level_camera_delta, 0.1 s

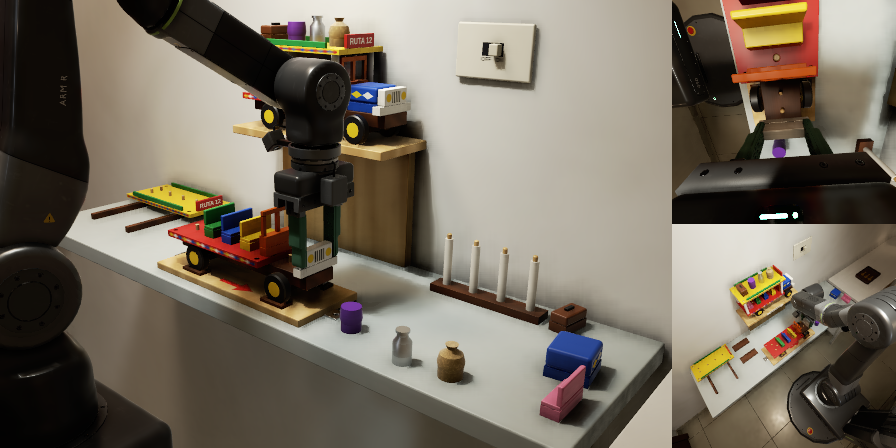R -27 337 891, 0 100 0, 66 0 75, 53. Base. Camera 1222, 0 32 95, 100 -1 0

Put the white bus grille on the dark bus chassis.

R500500500500500500515 B500500500
